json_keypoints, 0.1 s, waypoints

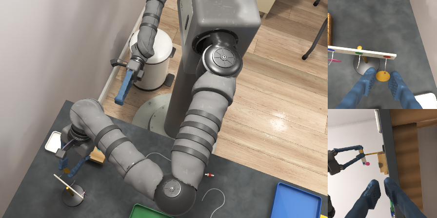R 320 143 15, 40 92 0, 0 0 -100, 8. L 483 432 117, 32 39 -86, 74 -67 -2, 23. Camera 299 720 1220, -11 -40 -91, -99 6 9
{"right": {"points": [272.0, 32.6, 15.0, 319.7, 142.8, 29.2, 319.6, 142.8, 1.2]}, "left": {"points": [444.4, 384.9, 220.6, 499.1, 417.5, 116.7, 467.1, 446.2, 117.7]}}

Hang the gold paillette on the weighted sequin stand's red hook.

{"right": {"points": [272.1, 32.5, 15.1, 319.6, 142.7, 29.7, 319.6, 142.7, 0.7]}, "left": {"points": [448.1, 388.4, 218.2, 501.9, 421.6, 114.0, 470.5, 448.9, 114.9]}}
